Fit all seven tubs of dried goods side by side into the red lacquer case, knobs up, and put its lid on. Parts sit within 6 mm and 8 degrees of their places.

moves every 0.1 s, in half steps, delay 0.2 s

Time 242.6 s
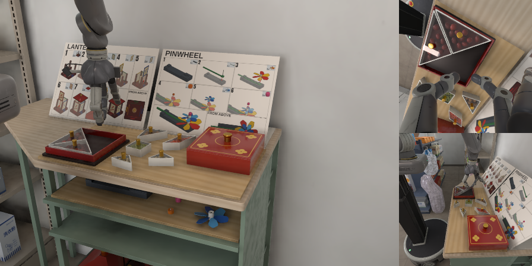C522 R427596515498600497481502598025t500475676i530625657m500523678r470625657e423447460

R596500523504428498500
R584500520504438498500
R568502517501450498500
R546506511501464498500
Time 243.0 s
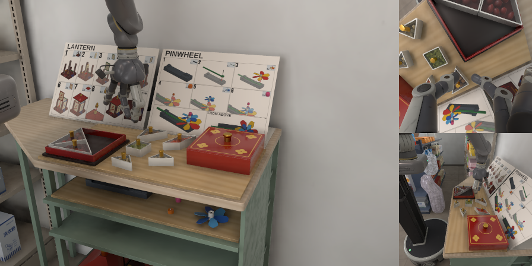C522 R448596520499600499432500573025t500475676i530625657m500523678r470625657e437455455

R527510508501480498500
R510506504501490498500
hold
hold
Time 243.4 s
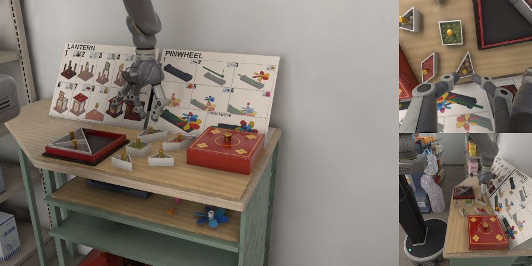C522 R457597523499600500417500556025t500475676i530625657m500523678r470625657e441459454

R500500500
R502502501
R500518500
R500534500
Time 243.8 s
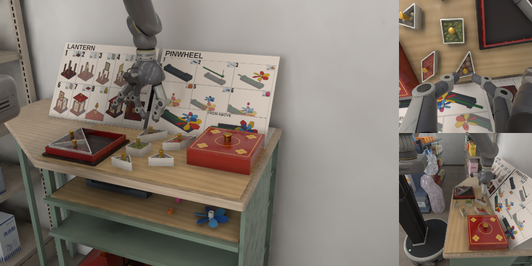C522 R457597523500600500416500554025t500475676i530625657m500523678r470625657e441459454

R500536500
R500530500t500505500m500496500
R499522502m500495500
R500514500t500505500m500495500
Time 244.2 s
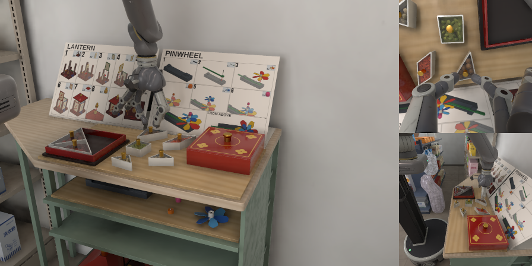C522 R457604523500600500416500555025t500475676i530625657m500523678r470625657e443463457

Rt500505500m500495500
Rt500505500m500495500
R500500500t500505500m500495500
Rt500501499m500498499
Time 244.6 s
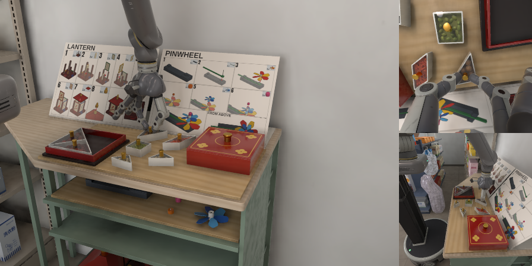C522 R457607523500600500416500555013t500481676i530625657m500517678r470625657e444464458

Rt500503498i500499501m500494497r500499501
Rt500506497i500495504m500490496r500495504
Rt500507497i500492507m500489496r500492507
Ri500493506m500490496r500493506
R498498499i500492506r500492506
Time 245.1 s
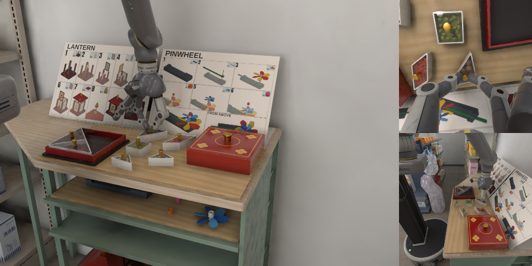C522 R457607523500600500416500555009t500482676i530620661m500515678r470620661e444464458

R498488499t500507498i500491506r500491506
R498474499500504500500i500493505r500493505
R494456498500512500500i500492505r500492505
R486446495499522502500i500492505r500492505
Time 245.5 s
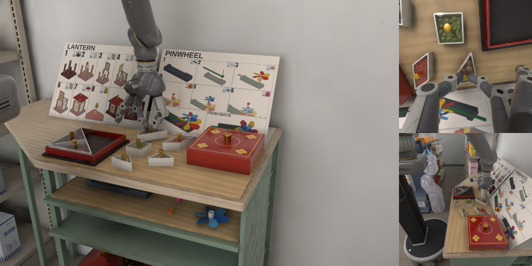C522 R457604523500600500417500556009t500482676i530610668m500515678r470610668e443462457

R474456490499540502500
R462476485499558502500i500496502r500496502
R455490482497574500500
R449496479496582502500i500497501r500497501
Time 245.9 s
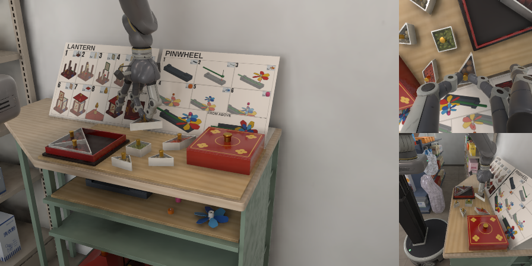C522 R453595521500600500432500574009t500482676i530603673m500515678r470603673e438456455

R446498479496586502500i500497501r500497501e461476511
R448500478496586502500i500496502r500496502
R448500478494586500500i500496502r500496502
R448500481494584500500
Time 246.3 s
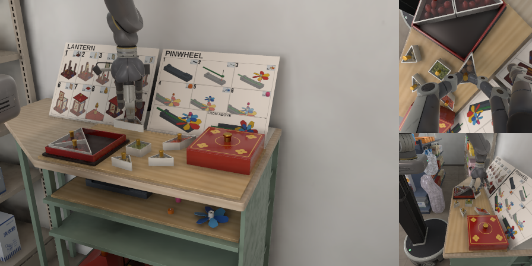C522 R442595517498600498489502599009t500482676i530599675m500515677r470599675e429449457

R452500482496572499500
R464500484497558500500
R475504489497542500500
R486506495497524500500
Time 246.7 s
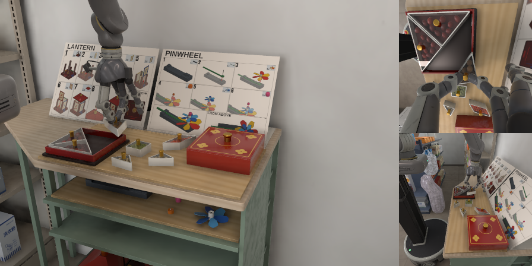C522 R431595512497600496547505588009t500482676i530596676m500515677r470596676e419445460

R493506499500510500500
hold
R500498497500500500500
hold
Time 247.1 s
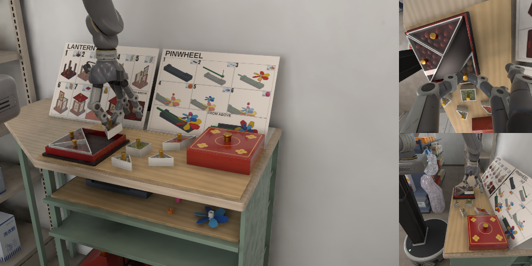C522 R428596511496600496561505579009t500482676i530596676m500515677r470596676e415444462

R500500500
R500504500499498502500
R500506497497496503500
R500508497500496503500
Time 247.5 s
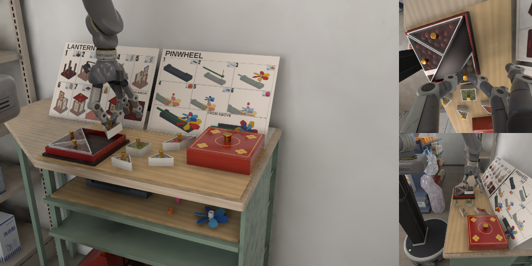C522 R428596511496600495561506579009t500482676i530596676m500515677r470596676e416445462

R500512500
R500516500
R500518500
R502520501
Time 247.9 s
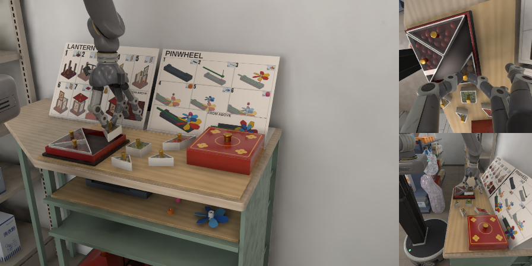C522 R428599511495600495559507580009t500482676i530596676m500515677r470596676e418446463

R503518500
R503516500
R503512503
R503508503
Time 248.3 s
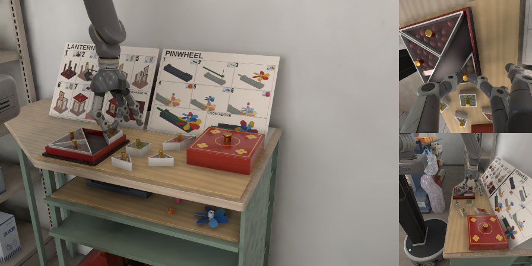C522 R428603511495600495559507580009t500482676i530596676m500515677r470596676e419448465

hold
R500502500
hold
hold
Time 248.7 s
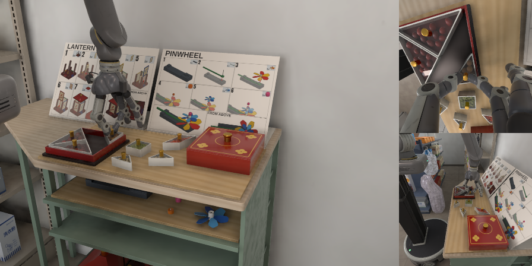C522 R429604511495600495559507580009t500482676i530596676m500515677r470596676e419450466

hold
R501500498t500504499m500495499
R501502498t500499500m500499500
Rt500499500m500501500
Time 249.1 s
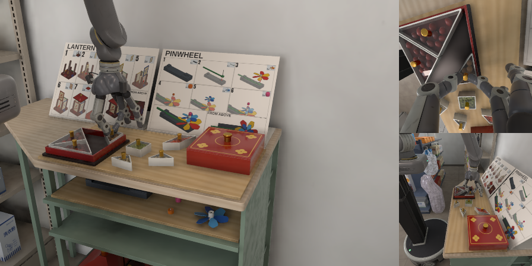C522 R429604511495600495559507580009t500482676i530596676m500515678r470596676e419450466

Rt500497500m500503500
Rt500496500m500504500
Rt500494500i500508496m500506500r500508496
Ri500517490m500505500r500517490
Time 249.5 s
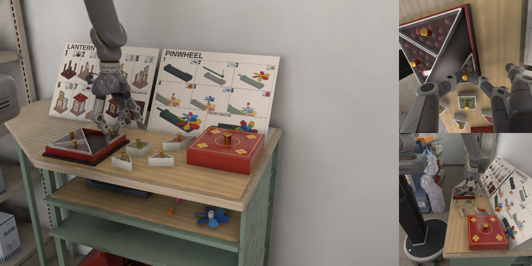C522 R429605511495600495559507580015t500479676i530596676m500518678r470596676e420450466

Ri500520487r500522486
R500498500i500516489m500502500
R500488500i500512491r500512491
R500474500i500508494r500507494
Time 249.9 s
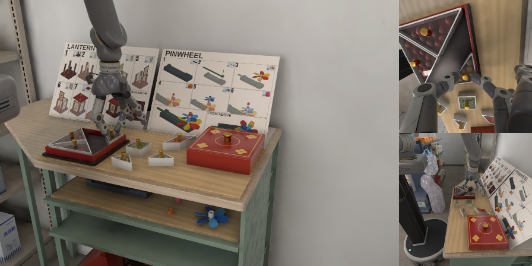C522 R429605511495600495559507580025t500475676i530615664m500523678r470616664e419450466

R503460500500498500500i500506495r500505496
R508456499500494500500
R525470498500480500500r500501499
R548488497502466501500
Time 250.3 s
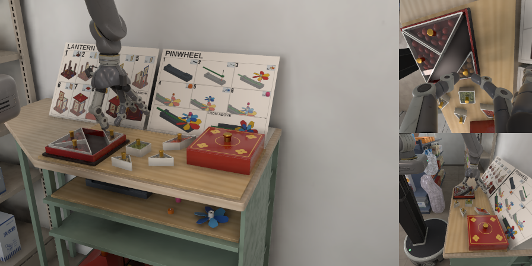C522 R429598511495600496558506581026t500475676i530623658m500523678r470624658e418447463

R573498495504452501500
R592500495506438500500r500501499e562520469
R602500493504430498500
R607500493504428498500
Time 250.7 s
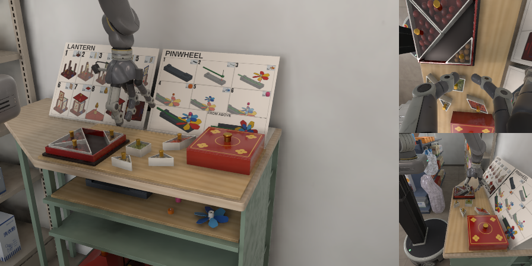C522 R445595510497600497524504597026t500475676i530624657m500523678r470624657e427447456

R607500493504426498500
R604500493504426498500
R593500494504436498500
R576502495503448497500
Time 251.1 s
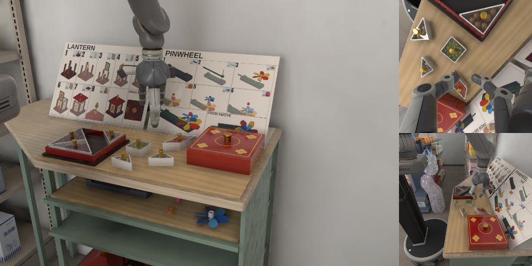C522 R468595509498600499468501595026t500475676i530625657m500523678r470624657e441454448

R552508498503462497500
R530512499501478498500
R514508499501490498500
hold
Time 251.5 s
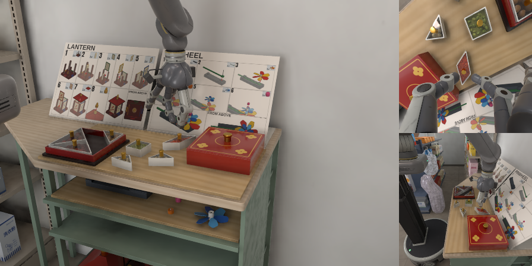C522 R480596508499600500442500582026t500475676i530625657m500523678r470624657e447459445

hold
hold
hold
R500518500
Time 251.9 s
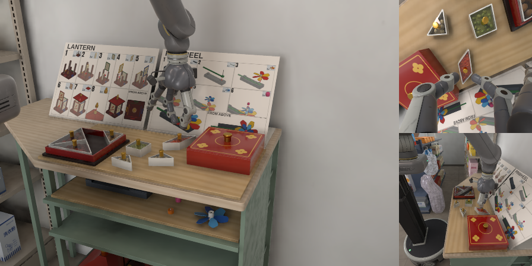C522 R482597508500600500440500580026t500475676i530625657m500523678r470624657e448460444

R499536502
R500540503
R500532500t500505500m500496500
R500522497t500506500m500495500
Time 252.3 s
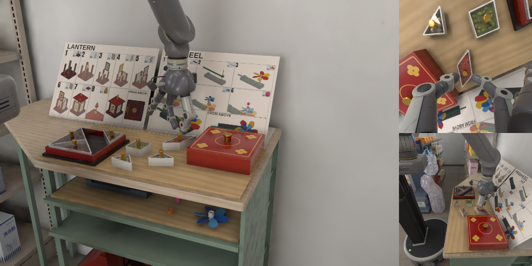C522 R481603508500600500440500580026t500475676i530625657m500523678r470624657e450463447

R498514499t500506500m500495500
Rt500506500m500495500
Rt500506500m500495500
R500500500t500506500m500495500
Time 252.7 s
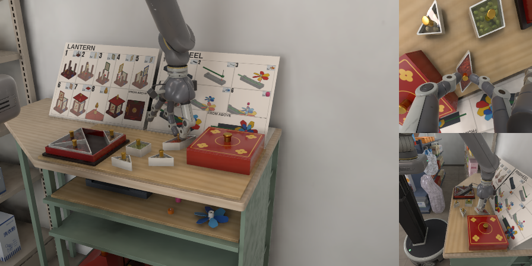C522 R481607508500600500440500580014t500481676i530625657m500518678r470624657e451465448

Rt500502499m500498499
Rt500504498i500497503m500493497r500497503
Rt500507496i500493506m500488495r500493506
Ri500493506
Rt500508497i500492506m500488496r500492506
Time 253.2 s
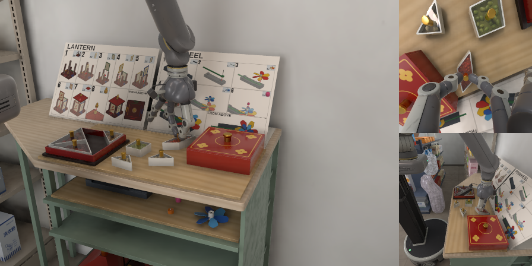C522 R481607508500600500440500580010t500483676i530623658m500516678r470623658e451465448

R500498500i500492506r500492506
R500486500i500492506r500492506
R497472500498502499500i500492505r500492505
R485448502497508500500i500492505r500492505
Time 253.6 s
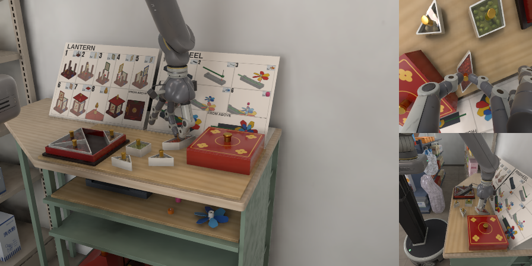C522 R481606508500600500440500580009t500484676i530613666m500516678r470613666e450465447

R469432505499514502500i500492505m500488495r500492505e471454485
R447434509500526500500i500492505r500492504e461450490
R427450510499538502500e451452505
R409470516497544503500
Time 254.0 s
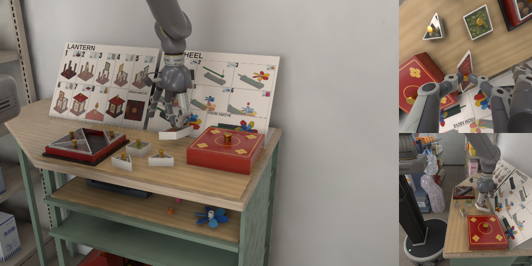C522 R477594509500600500447500585009t500484676i530603672m500516678r470603673e443455445

R399488518496550502500i500499500r500495502
R396498515496552502500
R396500515497552500500
R396500515497554500500i500498501
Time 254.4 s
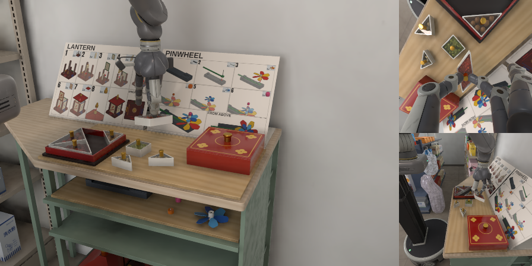C522 R456589512499600498481502598009t500484676i530599675m500515678r470597675e431447451

R395500517497552500500
R395500517496552502500
R400500516497550503500
R413500514499544502500
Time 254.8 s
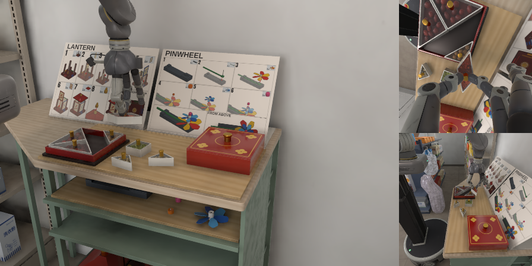C522 R436589515499600497517503599009t500484676i530597675m500515678r470595676e421444457

R427502510497536500500
R451512507497524500500e480504520
R472526505500514500500e496512520
R487532502e501516520
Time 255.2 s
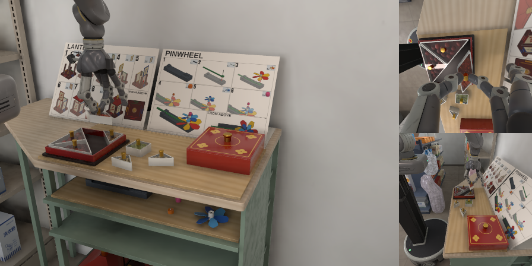C522 R416589518497600495549505587009t500484676i530597676m500515678r470595676e410442462

R497526500e504516517
R500514500e505508510
R500504500500500500500e503502503
hold
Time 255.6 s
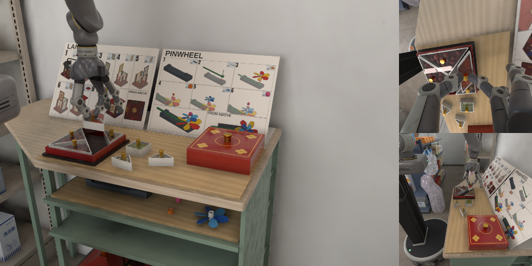C522 R412596519497600495554506584009t500484676i530597676m500515678r470595676e409445467

hold
R498502499504500498500
R497506497505502497500
R497508497
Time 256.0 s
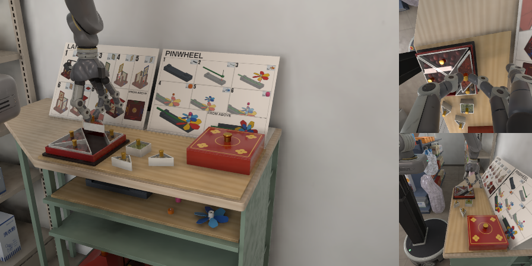C522 R412596519497600496554505584009t500484676i530597676m500515678r470595676e409445467

R497512500501500498500
R500516500
R500518500
R500520500
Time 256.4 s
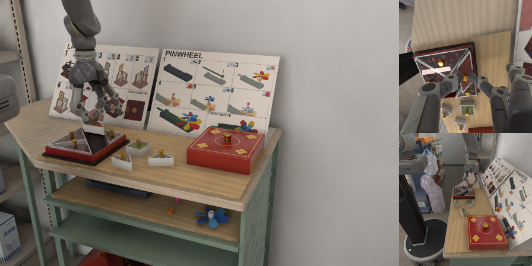C522 R412598519499600498555503583009t500484676i530597676m500515678r470595676e408445468

R500520500
R500516503
R500512503
R499508502
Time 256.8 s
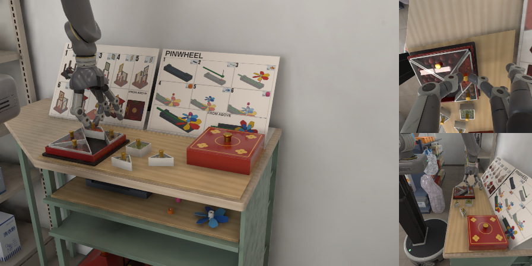C522 R412603519499600498555503583009t500484676i530597676m500515678r470595676e409449471

R500504500
hold
hold
hold
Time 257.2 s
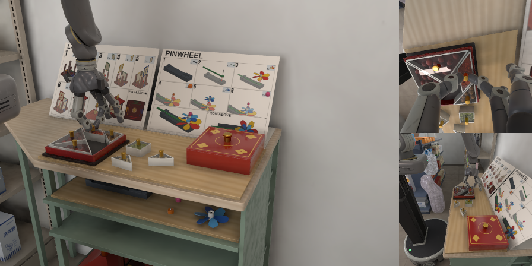C522 R412605519499600498555503583009t500484676i530597676m500515678r470595676e409449472

R500500500t500504499m500494498
R500502500t500501500m500499500
Rt500499500m500501500
Rt500497500m500503500
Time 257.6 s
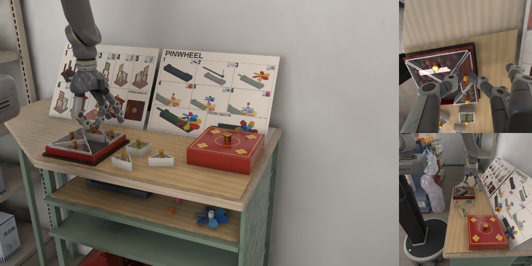C522 R412605519499600498555502583009t500483676i530597676m500516678r470595676e409449472

Rt500496500m500504500
Rt500492500i500508496m500507500r500509496
Ri500516490m500505500r500517491
Ri500516490r500517490
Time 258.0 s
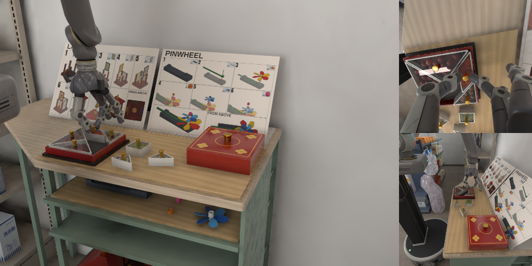C522 R412605519499600498555502583015t500480676i530597676m500519678r470595676e409449472

R500498500t500499500i500516489r500516489
R500486500i500513490r500514490
R504474498500504500500i500509493r500511492
R515462489500512500500i500505495
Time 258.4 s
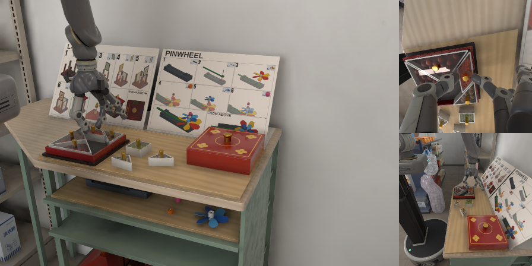C522 R412604519499600498555502583026t500474676i530617663m500523678r470616664e409449471

R527458478500524500500i500503498r500502498
R546470466500540500500
R565488453498554499500
R577498445498564499500
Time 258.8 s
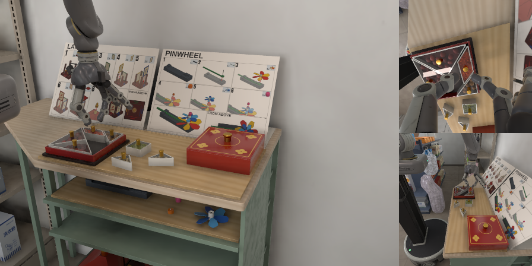C522 R415597517499600499563502578026t500475676i530623658m500524678r470624658e409444466

R584500441500570497500
R587500438500574497500
R587500438501574498500
R588500439501572498500
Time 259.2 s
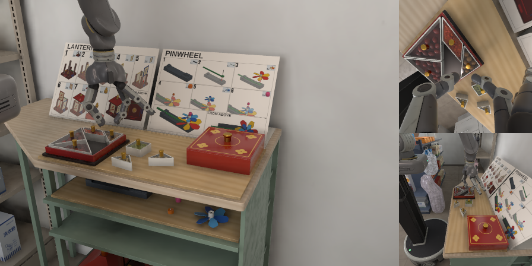C522 R431596505499600499592501540026t500475676i530625657m500524678r470624657e411441460

R588500439500572500500e531502477
R587500438498572499500e533504478
R585500439500570497500e527506481
R574500446501562498500e522506487
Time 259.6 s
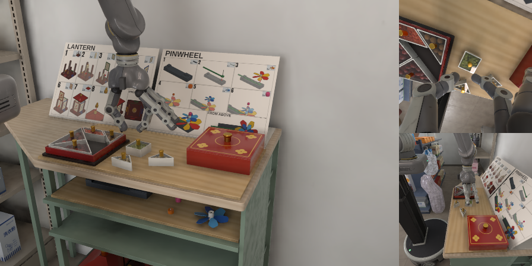C522 R451596492499600500599501483026t500475676i530625657m500524678r470624657e418441455

R561500455501552498500e521506492
R542506470498536499500e518508497
R524512481498520499500e513510503
R511508494500508500500
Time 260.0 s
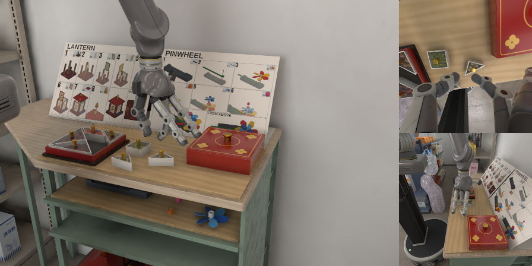C522 R469596479500600500577500436026t500475676i530625657m500524678r470624657e425443451

R503502500500502500500
hold
hold
R498518499
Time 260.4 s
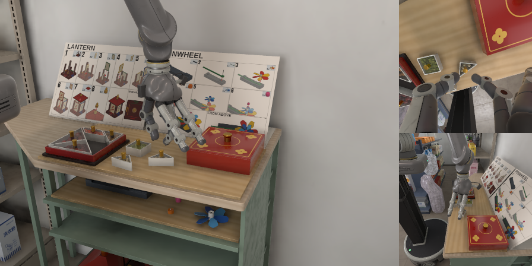C522 R471597477499600500573500431026t500475676i530625657m500524678r470624657e426444452

R498534499
R500538500
R502530501t500506500m500495500
R500522500m500494500
